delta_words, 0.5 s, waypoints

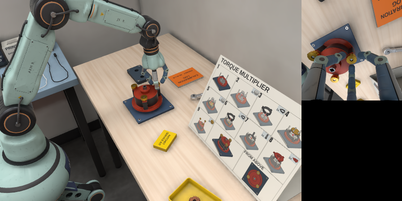R -70 692 988, 1 100 0, 88 -1 -47, 36, tips 0 -25 146, 22 13 147, -23 13 147. Base. Camera 791, -8 62 78, 99 14 0

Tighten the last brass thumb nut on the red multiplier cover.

R right 0 tipnear 1 ccw 68 open 1t500500500i500500500m500500499
